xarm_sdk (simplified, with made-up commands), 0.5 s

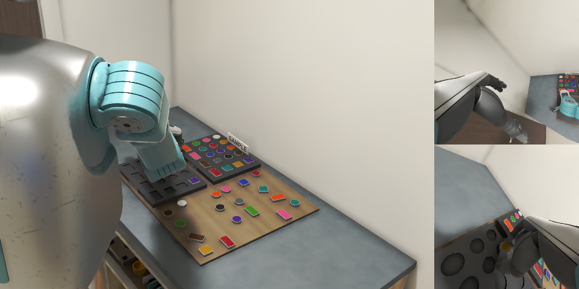R 573 -197 33, -5 -9 -99, 82 -57 1, 11, tips 18 28 107, 18 64 108, 6 45 63. L 473 -8 598, 0 0 -100, -100 0 0, 96, tips 15 12 123, 21 -106 124, 4 -106 125. Base. Camera -668 -440 830, 86 7 -51, 10 -99 3
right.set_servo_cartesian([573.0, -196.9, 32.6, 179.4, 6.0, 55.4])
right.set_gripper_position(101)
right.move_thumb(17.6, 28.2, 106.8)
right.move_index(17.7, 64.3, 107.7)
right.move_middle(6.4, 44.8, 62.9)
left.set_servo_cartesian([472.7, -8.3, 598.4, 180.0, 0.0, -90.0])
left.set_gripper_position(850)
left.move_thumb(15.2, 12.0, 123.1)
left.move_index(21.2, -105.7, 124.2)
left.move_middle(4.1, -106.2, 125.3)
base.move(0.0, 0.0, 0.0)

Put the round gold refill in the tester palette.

right.set_servo_cartesian([571.6, -197.0, 27.6, 179.4, 5.9, 55.3])
right.set_gripper_position(0)
right.move_thumb(18.3, 33.5, 104.2)
right.move_index(18.7, 58.0, 105.2)
right.move_middle(6.5, 44.8, 62.8)
left.set_servo_cartesian([472.6, -8.3, 598.4, 180.0, 0.0, -90.0])
